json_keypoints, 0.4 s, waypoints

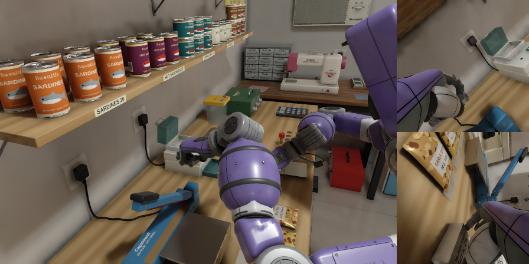R 498 -129 32, 55 -30 -78, 47 88 0, 57, tips 15 -2 125, 15 95 126, 6 44 74, -10 40 66. L 641 90 172, 28 -1 -96, -93 25 -27, 0, tips 33 -78 95, 28 -110 122, 5 -40 64, -10 -38 59. Camera 368 643 587, 37 -82 -44, -92 -39 -5
{"right": {"points": [431.4, -92.9, 125.6, 479.6, -162.4, 32.2, 515.9, -95.0, 32.1], "thumb": [14.7, -2.4, 125.0], "index": [14.9, 94.7, 125.8], "middle": [6.2, 43.6, 73.9], "ring": [-10.1, 40.2, 65.6]}, "left": {"points": [607.6, 91.0, 287.5, 632.0, 92.7, 169.6, 650.6, 87.7, 175.1], "thumb": [32.8, -78.4, 94.7], "index": [28.4, -109.7, 121.7], "middle": [5.4, -40.3, 64.3], "ring": [-9.8, -37.6, 58.7]}}

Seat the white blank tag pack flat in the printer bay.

{"right": {"points": [431.2, -93.1, 124.3, 481.0, -159.8, 30.9, 514.1, -98.0, 30.8], "thumb": [14.7, 1.2, 124.9], "index": [14.9, 89.0, 125.6], "middle": [6.1, 43.6, 73.5], "ring": [-10.0, 40.2, 65.2]}, "left": {"points": [606.4, 90.5, 286.9, 631.8, 92.0, 169.2, 650.3, 86.8, 174.9], "thumb": [32.7, -78.7, 94.8], "index": [28.4, -109.9, 121.6], "middle": [5.4, -40.3, 64.2], "ring": [-9.7, -37.3, 59.8]}}
